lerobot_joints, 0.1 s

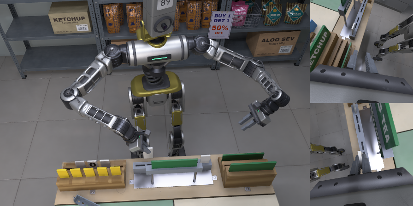R joints 76 48 -82 98 -82 65 -38, 472 -121 176, 6 49 -87, 99 -12 0, 7. L joints 47 61 -30 80 -73 99 -76, 452 334 229, -1 -64 -77, -100 2 0, 24. Torso joints 478. Base. Camera 1230 -187 1322, -67 9 -74, 16 99 -2
{"right_j1.pos": 76.1, "right_j2.pos": 47.9, "right_j3.pos": -81.6, "right_j4.pos": 98.1, "right_j5.pos": -81.7, "right_j6.pos": 64.9, "right_j7.pos": -37.7, "right_grip.pos": 6, "left_j1.pos": 46.6, "left_j2.pos": 60.6, "left_j3.pos": -29.6, "left_j4.pos": 80.3, "left_j5.pos": -73.4, "left_j6.pos": 99.3, "left_j7.pos": -76.3, "left_grip.pos": 22, "t1.pos": 478.0, "forward.pos": 0.0, "left.pos": 0.0, "turn_left.pos": 0.0}

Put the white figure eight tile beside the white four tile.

{"right_j1.pos": 77.0, "right_j2.pos": 39.5, "right_j3.pos": -83.2, "right_j4.pos": 95.3, "right_j5.pos": -85.2, "right_j6.pos": 63.2, "right_j7.pos": -31.1, "right_grip.pos": 0, "left_j1.pos": 46.6, "left_j2.pos": 60.6, "left_j3.pos": -29.6, "left_j4.pos": 80.3, "left_j5.pos": -73.4, "left_j6.pos": 99.3, "left_j7.pos": -76.4, "left_grip.pos": 22, "t1.pos": 477.5, "forward.pos": -0.2, "left.pos": 0.0, "turn_left.pos": 0.0}
